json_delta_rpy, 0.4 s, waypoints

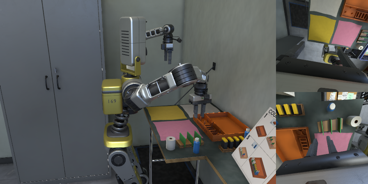R 397 -165 165, 0 0 -100, -97 -23 0, 30. L 310 258 388, 0 0 -100, 0 -100 0, 110. Base. Camera -30 -1273 674, 8 95 -31, 100 -9 -1

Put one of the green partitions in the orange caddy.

{"right": {"position": {"x": -3.3, "y": -10.5, "z": -67.3}, "rotation": {"roll": -0.1, "pitch": -0.1, "yaw": -4.8}}, "left": {"position": {"x": 0.1, "y": 0.0, "z": -0.3}}}
